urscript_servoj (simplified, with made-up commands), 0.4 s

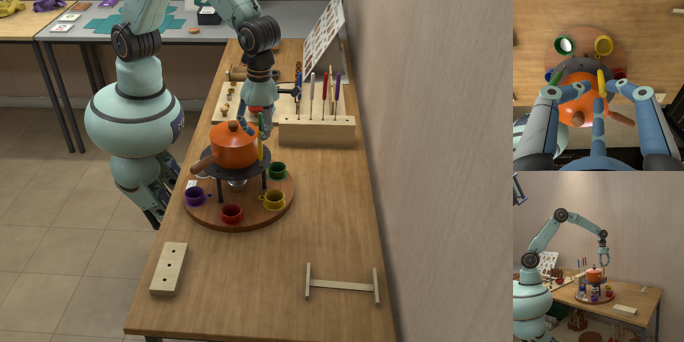R joints 41 27 89 3 59 78, 398 -354 249, -2 -3 -100, -50 -87 3, 26, tips 0 -21 146, 18 11 146, -18 10 146. Torso joints 298. Base. Camera 494 -1322 882, -9 78 -62, 100 9 -3
servoj([0.7139, 0.4675, 1.5596, 0.0460, 1.0264, 1.3580])
rq_move(209)
set_thumb([0.000, -0.021, 0.146])
set_index([0.018, 0.011, 0.146])
set_middle([-0.018, 0.010, 0.146])
set_torso([0.298])
set_base([0.000, 0.000, 0.0000])

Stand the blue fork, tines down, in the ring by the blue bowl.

servoj([0.6572, 0.4049, 1.5735, 0.0310, 1.0662, 1.2632])
rq_move(208)
set_middle([-0.019, 0.010, 0.146])
